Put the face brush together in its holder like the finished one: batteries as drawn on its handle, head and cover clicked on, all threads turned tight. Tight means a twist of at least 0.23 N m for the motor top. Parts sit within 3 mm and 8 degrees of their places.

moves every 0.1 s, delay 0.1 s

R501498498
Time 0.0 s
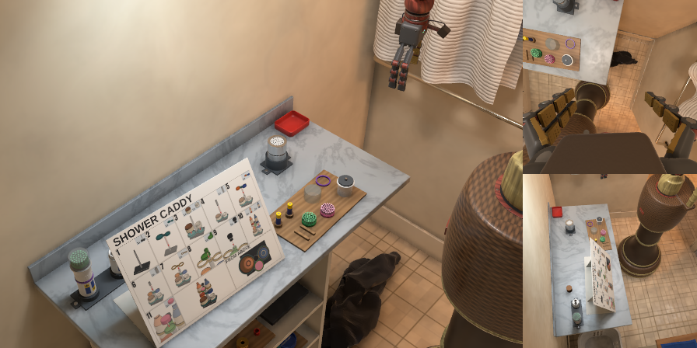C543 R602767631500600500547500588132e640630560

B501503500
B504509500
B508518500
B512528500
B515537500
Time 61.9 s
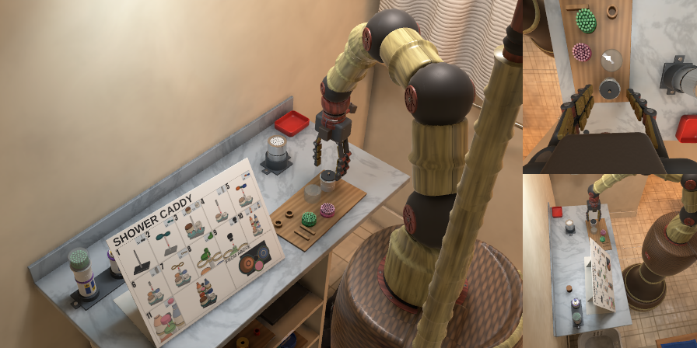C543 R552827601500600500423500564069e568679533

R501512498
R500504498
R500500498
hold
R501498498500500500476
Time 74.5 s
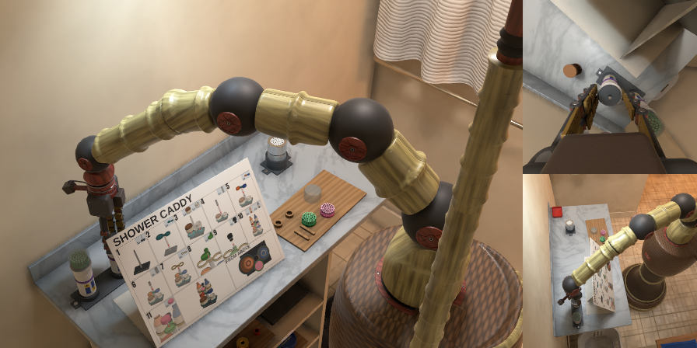C543 R411814518500600500493500400056e495689488

hold
R502497500
R502497500500498500500
R501498500500487500500
R501498500500473500500
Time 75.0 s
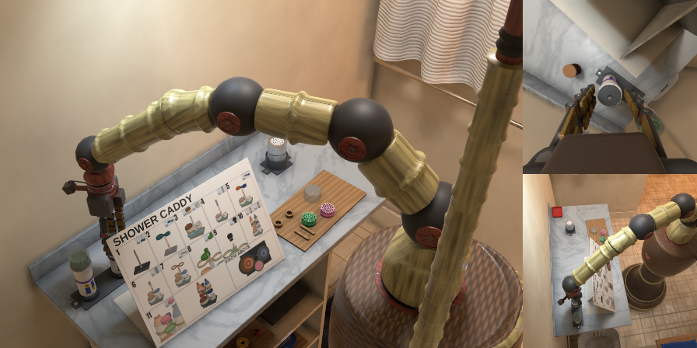C543 R411814518500600499496499400061e495689488

R502498500500459500500
R502498500500450501500
R502498500500446501500
R502498500500445500500
R502498500500445500500
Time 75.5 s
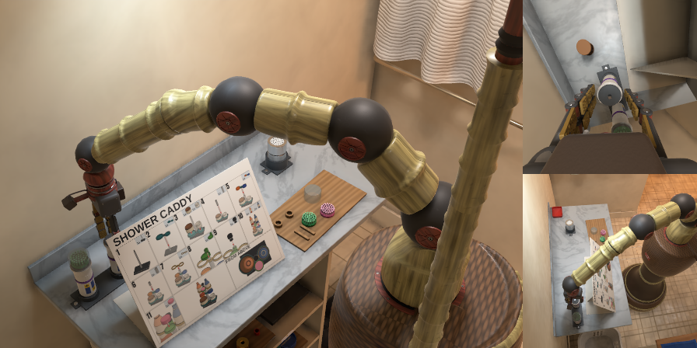C543 R410814518499600500570500429061e495688488

R502499500500445500500
R503498500500446500500
R503498500499446500500
R502498501499445500500
R502498501500445501500
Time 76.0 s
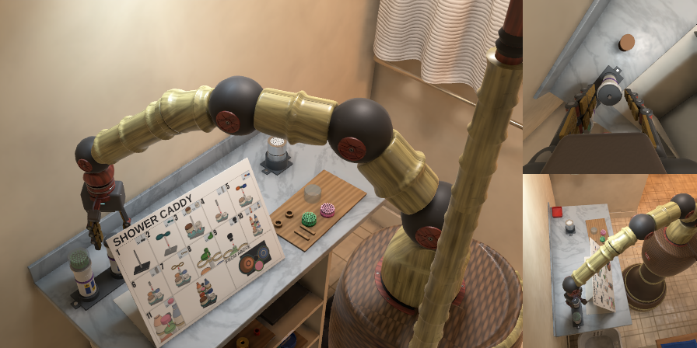C543 R411814518500600499598500520061e495688488

R502498501500445501500
R502498500500445500500
R502498501500445500500
R501498501500445501500
R501497501500446501500
